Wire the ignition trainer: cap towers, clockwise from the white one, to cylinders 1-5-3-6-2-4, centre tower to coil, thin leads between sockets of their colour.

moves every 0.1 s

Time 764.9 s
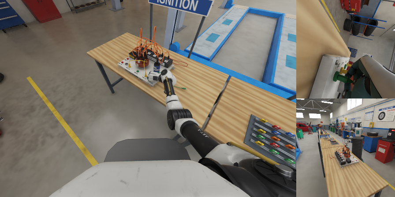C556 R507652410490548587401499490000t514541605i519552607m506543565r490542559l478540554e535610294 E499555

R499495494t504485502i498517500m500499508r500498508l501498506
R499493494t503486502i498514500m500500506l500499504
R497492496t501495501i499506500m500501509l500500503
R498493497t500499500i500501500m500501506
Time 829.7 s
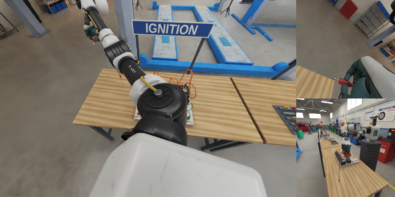C555 R409583428494599512405491530002t518533607i518555609m506545563r490543556l478542551e468561348 E427555

hold
hold
hold
hold
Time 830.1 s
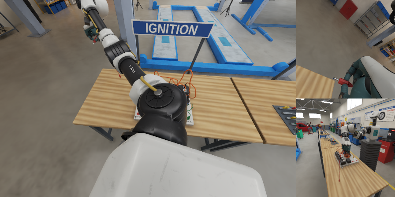C555 R409583428494599512405491530002t518533607i518555609m506545563r490543556l478542551e468561348 E427555

hold
hold
hold
R496498490504498497500
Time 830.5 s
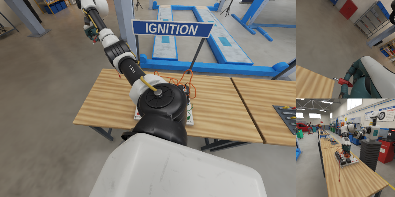C555 R409583428494599512405491530002t518533607i518555609m506545563r490543556l478542551e468561348 E427555

R490498482509495494500
R484499473514493491500
R482499468518493491500t499504498i503489493
R481500462521492492500t499505497i503488492
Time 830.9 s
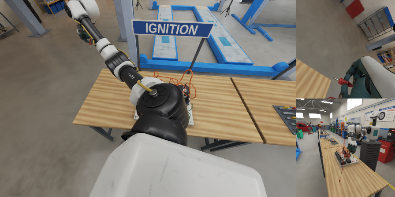C555 R403583419503595531402497520002t518533607i518555609m506545563r490543556l478542551e467573344 E427555

R483501459522492494500t499508495i503486490
R486502454524491497500t500509495i503485490
R488503451525491500500t501510494i504484489
R494505449524492502500t501511494
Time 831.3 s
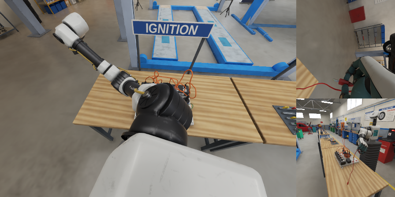C555 R397584402502578562400497507002t516533607i519555609m506545563r490543556l478542551e470594335 E427555

R499508449522493504500t502511494
R509513453519495505500
R519518458515498504500
R526523466511502503500
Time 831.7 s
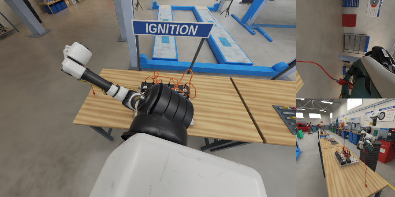C555 R399590383492558581401490498002t516533607i519555608m506545563r490543556l478542551e482614323 E427555

R531526474507504502500
R533528481504506501500
R535529484502508501500
R535529487501509500500
